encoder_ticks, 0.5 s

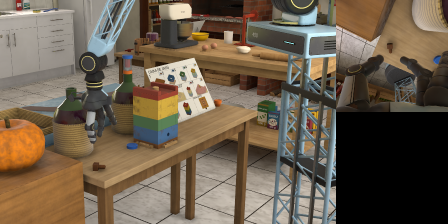R joints 12 68 -13 88 27 28 84, 723 -256 142, -1 0 -100, -58 -82 0, 44, tips 0 -35 176, 30 125 157, 0 33 178, -30 123 159. Torso joints 779. Base. Camera 1169 1483 752, -38 -88 -28, -92 39 1
2180,2819,1895,3049,2356,2364,3003,44,0,-35,176,30,125,157,0,33,178,-30,123,159,779,0,0,2048

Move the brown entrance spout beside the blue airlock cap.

2199,2898,1931,2986,2316,2328,2957,44,0,-35,176,30,124,158,0,32,178,-30,125,156,780,0,0,2048
